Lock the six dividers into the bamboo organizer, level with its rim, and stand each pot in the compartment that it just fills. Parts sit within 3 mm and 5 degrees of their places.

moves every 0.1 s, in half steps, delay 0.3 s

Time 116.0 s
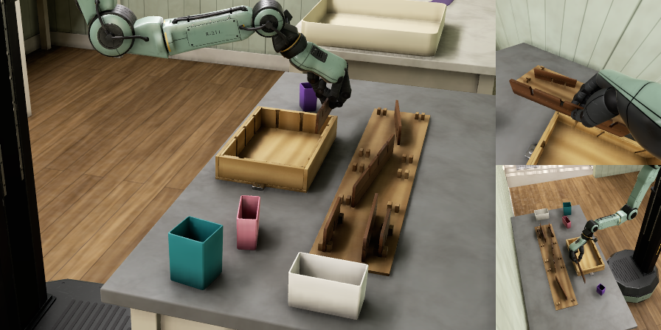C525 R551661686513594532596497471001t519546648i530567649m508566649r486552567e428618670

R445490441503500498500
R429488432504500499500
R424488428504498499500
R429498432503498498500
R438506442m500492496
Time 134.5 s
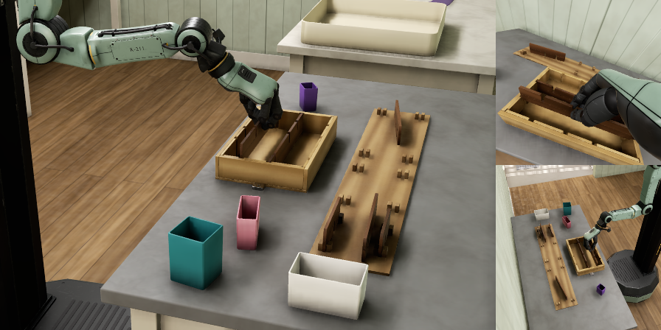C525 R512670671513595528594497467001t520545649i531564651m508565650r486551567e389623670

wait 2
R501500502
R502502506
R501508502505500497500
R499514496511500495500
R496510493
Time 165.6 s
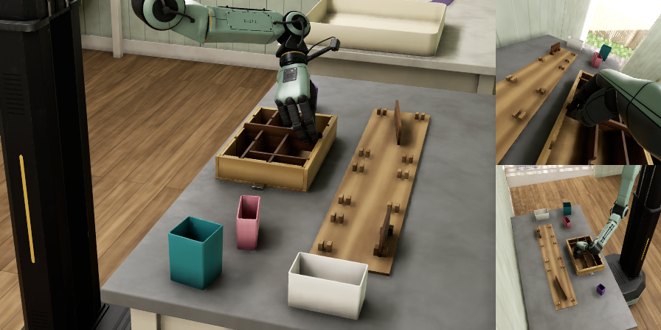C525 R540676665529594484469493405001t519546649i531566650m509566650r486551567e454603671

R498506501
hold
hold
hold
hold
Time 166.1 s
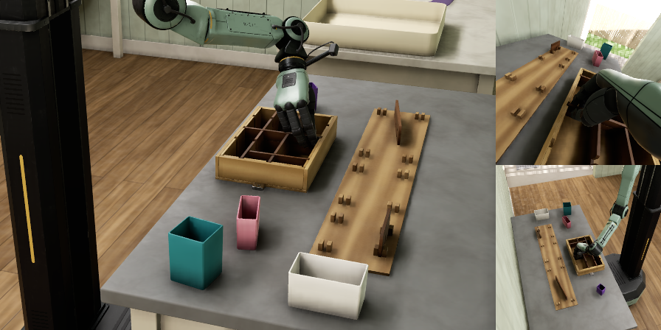C525 R540678665530594483468493405001t520546649i531566650m509566650r486551567e454603671

R499504498t501508497i499496498m499496498
R499502498t499500500i500499500m500499500
Rt500499500i500501500m500501500
hold
Rt501500500i500501500m500501500
R500500500t500499500i500501500m500501500
Rt500495500i500506500m500506500r500500501
Rt500492499i500508499m500508499r500498506
Rt500494500i500506500m500506500r500497508
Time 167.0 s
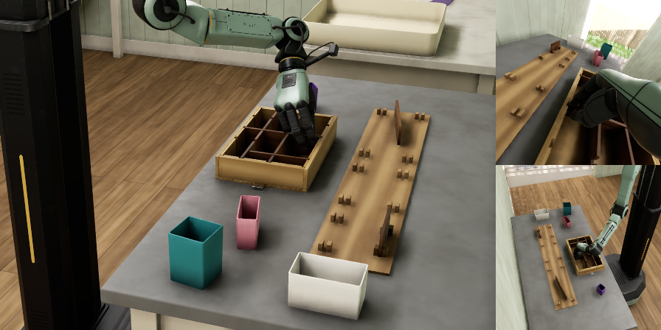C525 R540678665530594483469493405005t519544649i531568650m509568650r486551567e454603671

Rt500497500i500503500r500497508
R500498500t500499500i500501500r500499506
R500488500t500496500i500504500m499504500r500500504
R500474500r500500503
R503456501502498499500
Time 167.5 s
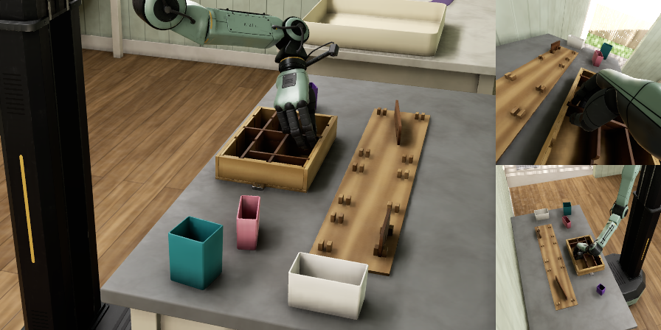C525 R540678665529594483469493405019t519537649i531575650m509575650r486548577e454603671

R510444505502492499500r500500501
R530450514504476499500
R551466524509462499500
R565478529511454498500
R569484532509448496500
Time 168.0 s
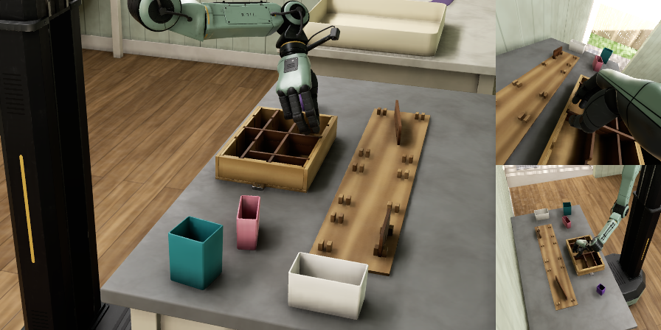C525 R543667667531594488477496403027t519533649i531579650m508579650r486548580e451603670

R570488533504446495500
R570490533498448494500
R569494532493448493500
R566496531487450492500
R566496531483452489500
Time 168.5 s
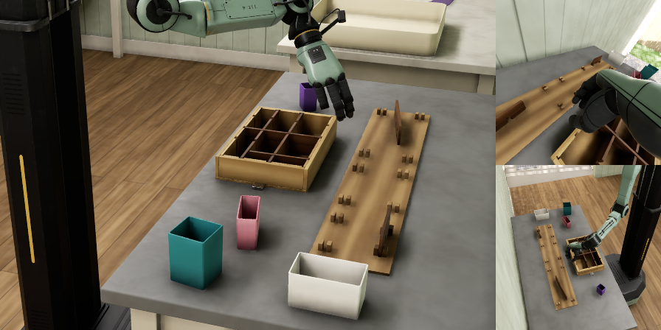C525 R562662677533594509524501403027t519533649i531579650m508579650r486548580e452603669

R566496531482450490500
R562500533483450492500
R559502535488450496500
R556502538494450502500
R551502538499450503500
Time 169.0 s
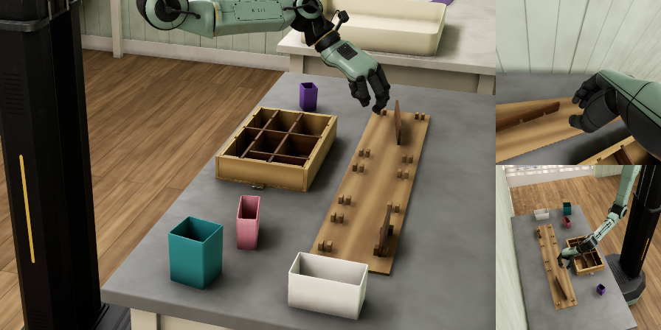C525 R580662685534593511566484426027t519533649i531579650m508579650r486548580e457602670

R545502535506454506500
R537502531508458509500
R531504530509460511500
R530506531511460510500
R526508526510464508500
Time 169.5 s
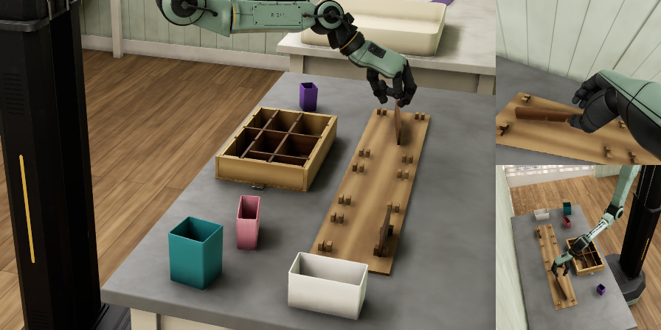C525 R592662696522595523592488462027t519533649i531579650m508579650r486548580e468599670

R519512518508476505500
R509516511505488504500
R502514503
R500508500502498499500
hold
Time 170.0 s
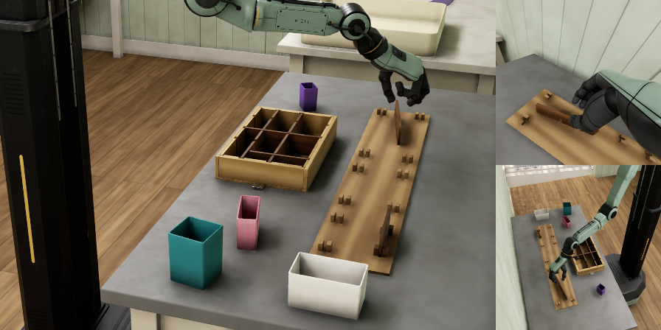C525 R598666702507594533599497488027t519533649i531579650m508579650r486548580e480594669

hold
R500502500
hold
hold
R500512500498500501500t500502500i500498500m500498500
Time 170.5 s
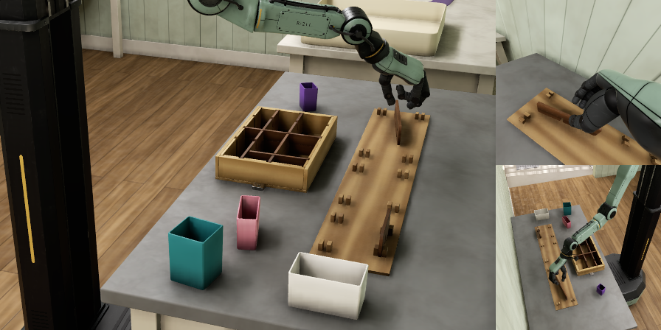C525 R598667702508594534599496489027t519533649i531579650m508579650r486548580e481593669

R500526500t500505500i500495500m500495500
R500538500t500506500i500494500m500494500
R500544500t500505500i500494500m500494500
R499538498500502500500t500505500i500494500m500494500
R500524500t500504500i500494500m500494500
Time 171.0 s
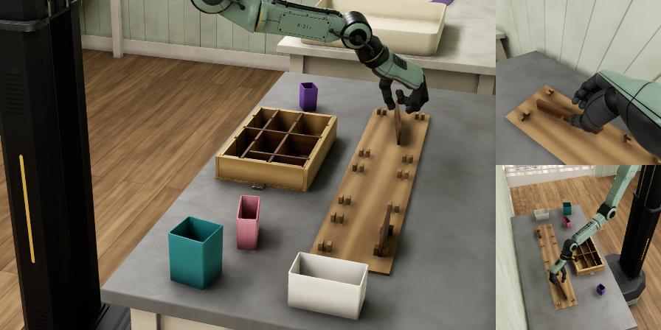C525 R598672702507594533599497489019t519537649i531575650m508575650r486548580e483592670

R500512500t500505500i500494500m500494500
Rt500505500i500493500m500494500
Rt500505500i500494500m500494500
Rt500503499i499497499m500498499
Rt501510496i498496497m500497497r500500498
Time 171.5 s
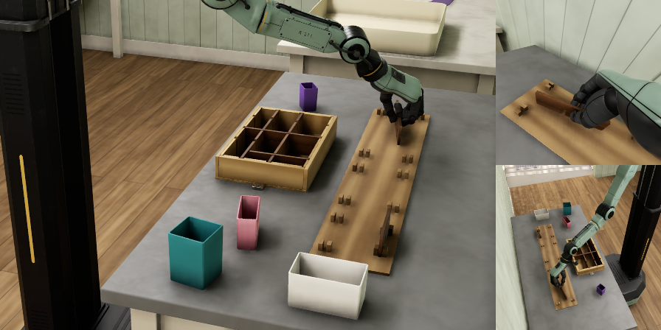C525 R598678702507594533599497488004t519543649i531566651m508566651r486548580e486590670

Rt502516494i498494497m500494496r500500496
Rt502517494i498493497m500493496
Ri499491497m499492496r500500496
R500498500r500500497
R500490500r500500497
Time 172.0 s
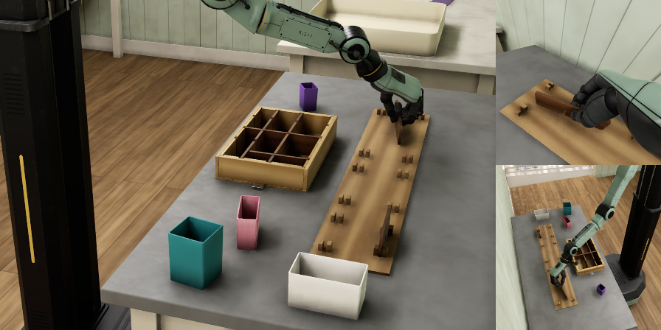C525 R598678702507594533599497488001t519545648i530565650m508565650r486548576e486590670

R500482500i498492497r500501497
R500466500
R500450500r500501497
R500442500
R498446501r500501497
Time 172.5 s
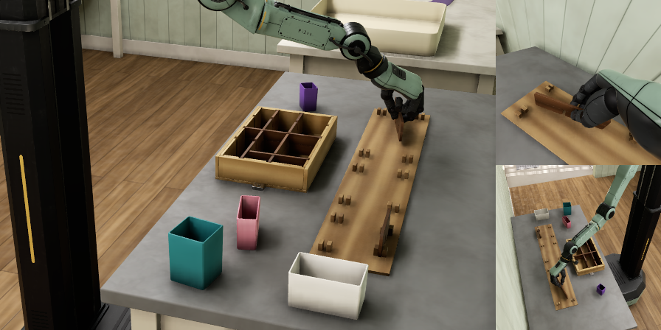C525 R598674702507594533599497488001t519545648i531565650m508565650r486549572e484592670

R500460500
R500476500
R500490500r500502499
hold
hold
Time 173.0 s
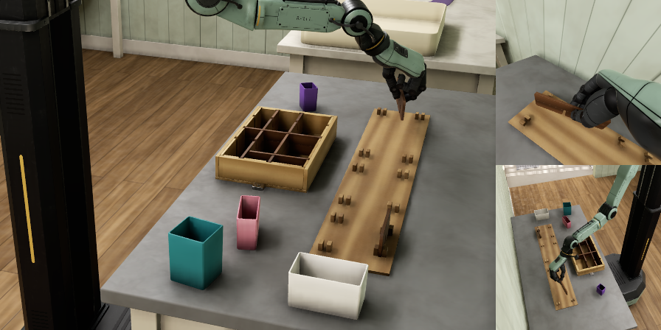C525 R598661702507594533599496488001t519545648i531565650m508565650r486550568e479594669

hold
B493500500
B481500500
B468500500
B458500500
B451500500
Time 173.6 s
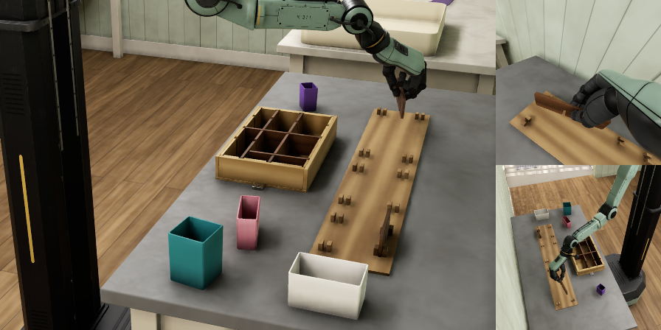C525 R596662703507594533599497488001t519545648i531565650m508565650r486552568e476594670

B448500500
B451500500
B456500500
B466500500
B478500500
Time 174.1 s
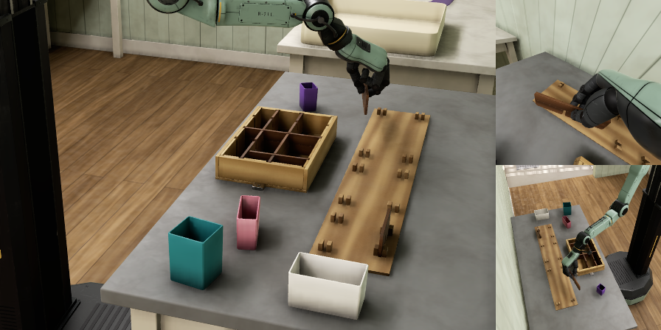C525 R571661708507594533599497488001t519545648i531565650m508565650r486552568e450594675

B491500500
hold
hold
R499500496500508500500 B500500500
R490494492500518500500
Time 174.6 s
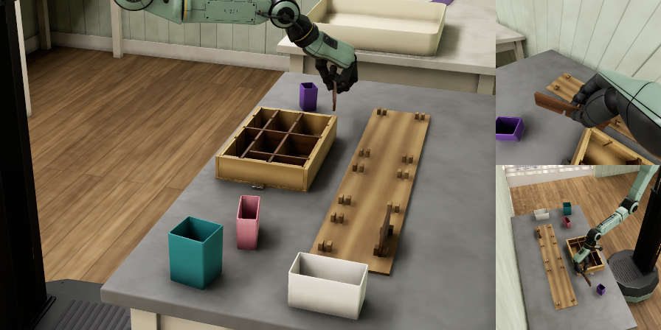C525 R558661710508594533599496488001t519545648i531565650m508565650r486552568e440594677

R482494488500530500500
R483494485500540500500
R481498482500546500500
R481496479500548500500
R476496478500550500500
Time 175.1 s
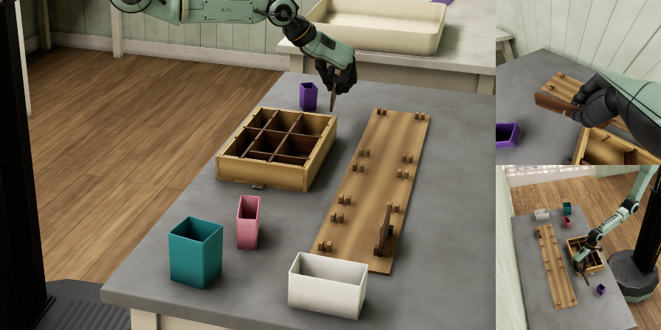C525 R556660708513594532596497471001t519545648i531565650m508565650r486552568e435597678

R472494480499552498500
R469496478497552499500
R469496478500554500500
R467498479500554500500
R462498479498554501500
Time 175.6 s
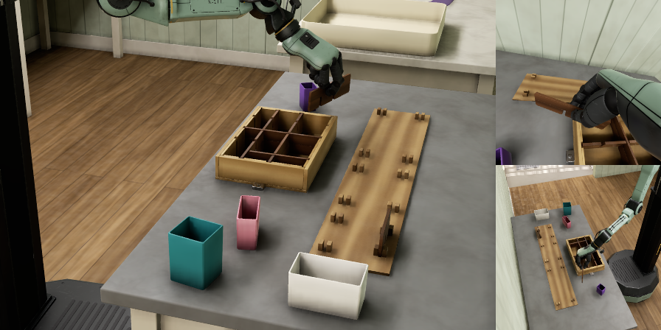C525 R550659702527593523572496430001t519545648i531565650m508565650r486552568e429599681

R461498480498554501500
R459498481498554501500
R457500482498554501500
R456504484498554501500
R458506487498552501500
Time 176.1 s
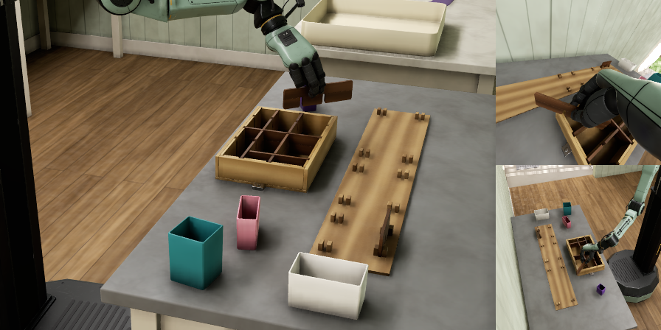C525 R541658695536593507528496404001t519545648i531565650m508565650r486552568e430598685

R459510489499548503500
R466512491499538503500
R475516495499526503500
R486516497501514502500
R494512499501506502500
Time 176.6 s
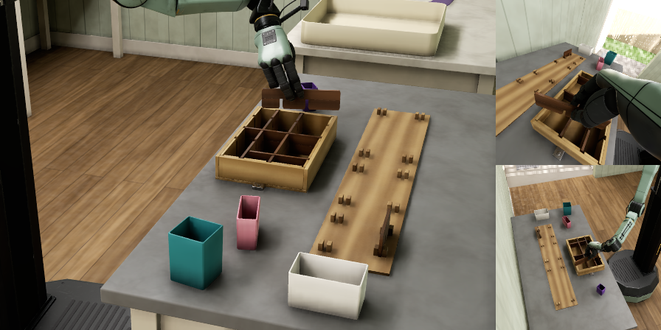C525 R529660690536593489481496402001t519545648i531565650m508565650r486552568e435595690

R497508499
hold
Rt503516495i498491497m500493497
hold
hold
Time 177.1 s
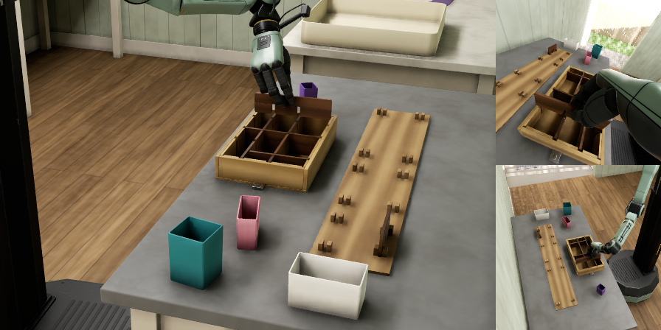C525 R527663689534593486472496404001t519545648i531565650m508565650r486552568e437594691

hold
R498500501498504497500
R495500503495508496500
R495502503496506498500
R498506501499502498500
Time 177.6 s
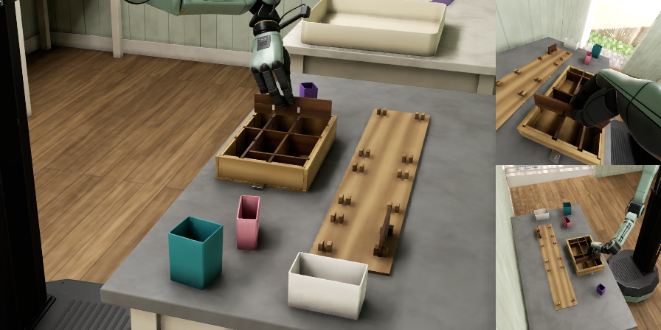C525 R527663689534593486471496404001t520545648i531564650m508565650r486552568e437593691

R500508500499502498500
R499510498499500498500
R497514499501500497500
R496516501499500496500
R497510502
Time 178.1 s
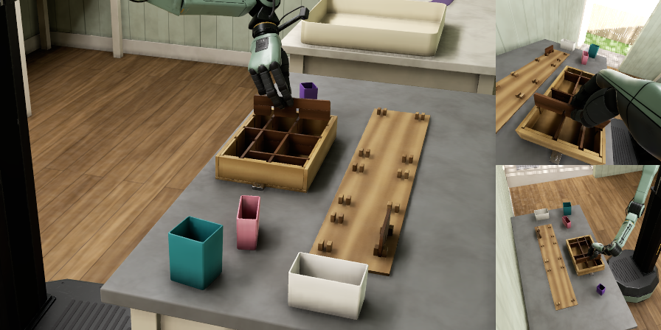C525 R526664690536592482467494406001t520545648i531564650m508565650r486552568e438593692

R494504502500500500500
R498502501502500503500
R502506499502500506500
R502508499502500506500
R502510499502500506500
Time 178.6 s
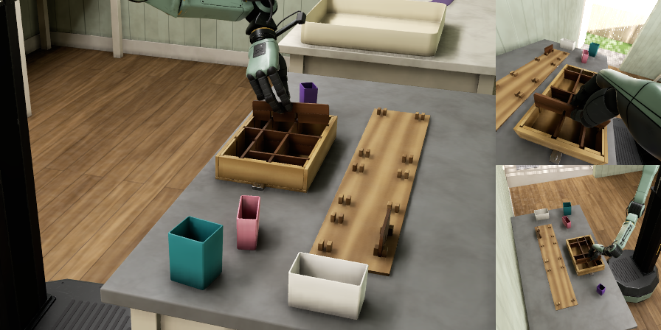C525 R525667690537591482467495406001t520545648i531564650m508566650r486552568e437593692

R502510499
R500510500
R500506500
hold
hold
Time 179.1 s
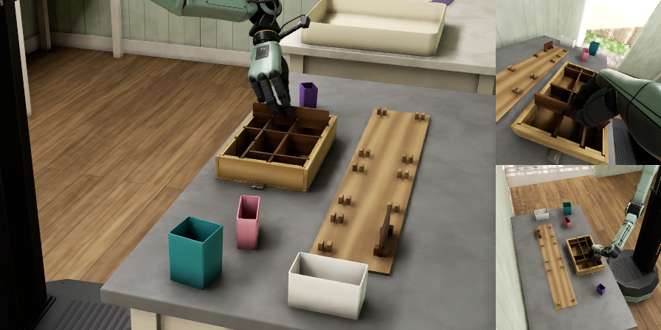C525 R525670690533593483468494406001t520545648i531565650m508565650r486552568e440591693

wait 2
R500506500
R500512500
R500514500
R500516500
R498518501
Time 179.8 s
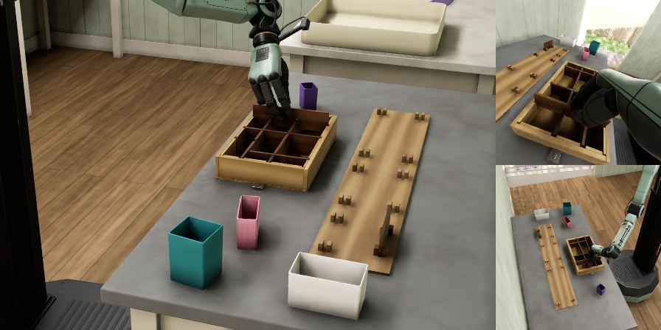C525 R526671690533593483468494406001t520545648i531565650m508565650r486552568e441591694

R498516501
R500516500
R500516500
R502512499501500502500
R503508501
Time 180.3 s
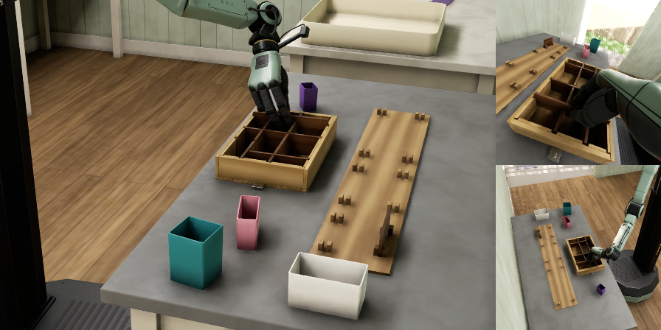C525 R526676690533593483468494406001t520545648i531565650m508565650r486552568e444589695

R503504501
R500502500
hold
hold
hold
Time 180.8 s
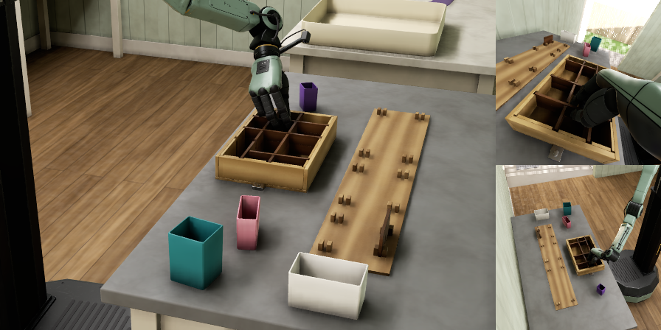C525 R526678690533593483467494406001t520545648i531565650m508565650r486552568e446588696

R500500500t501508497i499495498m500496498
Rt500499500i500499500m500499500
R500498500i500501500m500501500
hold
Rt500500499i500501500m500501500
Rt500499500i500501500m500501500
Rt500495500i500506500m500506500r500500501
Rt500492500i499510499m500508499r500498505
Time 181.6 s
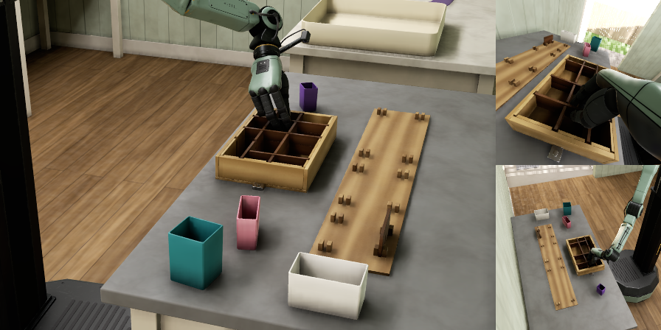C525 R526678690532593483468494406005t520543648i532566651m509567650r486552568e445588695

Rt500494500i499508499r500499506
Rt500498500i499504500r500499506
Rt500501500r500499506
R500492500r500498505
R500480500r500498504
R500466500r500499503
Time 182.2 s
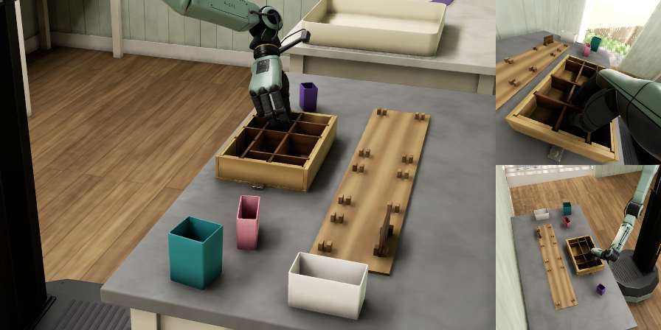C525 R526678690532593483468494406020t520536649i531575650m509575649r486551574e445588695

R500456500
R499464498
R500476500
R500488500
hold
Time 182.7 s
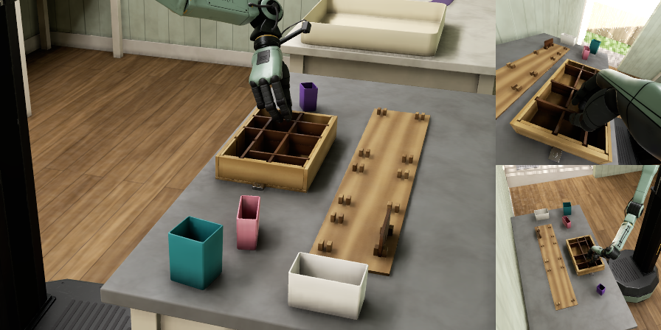C525 R526670690533593484468495406019t520537648i530575650m509575649r486548580e441591693

hold
hold
B507500500
B519500500
B532500500
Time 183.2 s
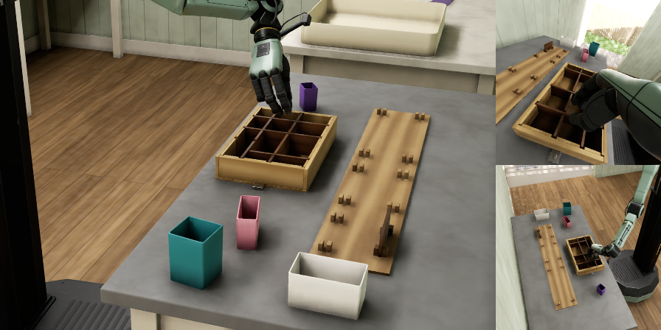C525 R526668690532593483468494406019t520537648i530575650m509575649r486548580e440592693

B542500500
B549500500
B551500500
B549500500
B544500500
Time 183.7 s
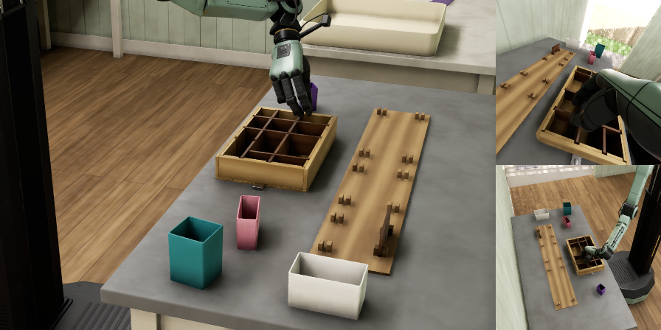C525 R544668686532593483468494406019t520537648i530575650m509575649r486548580e458592689

B535500500
B522500500
B509500500
hold
hold
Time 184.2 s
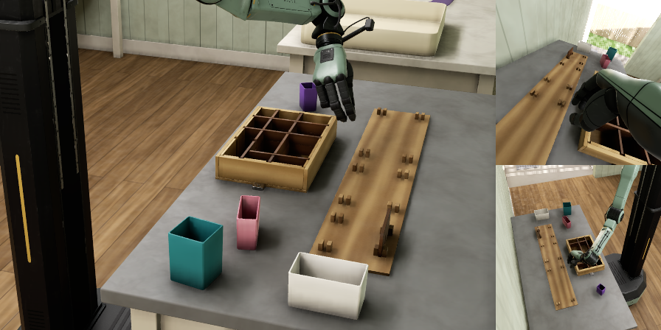C525 R565668682532593483468494406019t520537648i530575650m509575649r486548580e479591685

hold
hold
hold
hold
hold
